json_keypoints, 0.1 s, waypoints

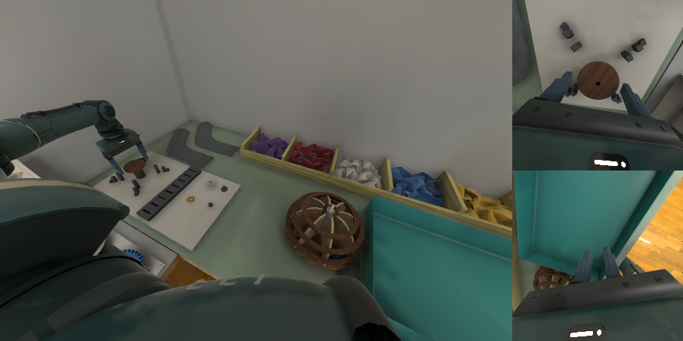R 349 -343 1032, 0 0 -100, -81 -59 -1, 21. L 347 679 898, 0 0 -100, -100 7 0, 89. Base. Head 26 43. Camera 104 36 1325, 66 32 -68, 44 -90 0
{"right": {"points": [348.5, -343.7, 1151.5, 365.7, -331.0, 1031.6, 332.4, -355.5, 1031.4]}, "left": {"points": [346.2, 678.8, 1017.7, 292.1, 682.5, 897.4, 401.3, 675.3, 897.9]}, "base": [0.0, 0.0, 0.000], "head": [0.452, 0.750]}

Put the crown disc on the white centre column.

{"right": {"points": [348.5, -343.5, 1151.7, 365.6, -331.0, 1031.8, 332.3, -355.5, 1031.6]}, "left": {"points": [346.0, 678.7, 1014.9, 292.0, 682.5, 894.6, 401.2, 675.3, 895.1]}, "base": [-0.4, -0.5, 0.000], "head": [0.450, 0.747]}
